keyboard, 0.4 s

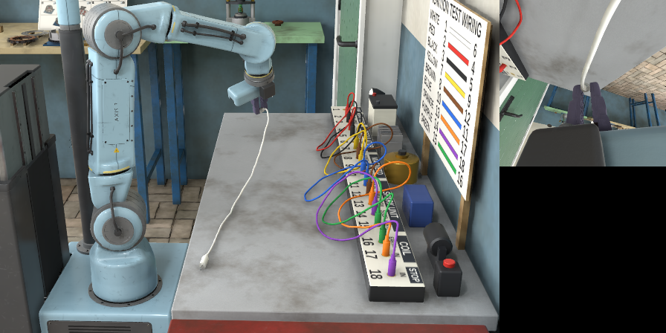R 24 481 1560, 7 90 44, -85 28 -44, 10. Base. Camera 597, 0 38 93, 100 1 0

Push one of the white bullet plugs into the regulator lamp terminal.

> d41 r19 s5 k10 q10 l8 x10
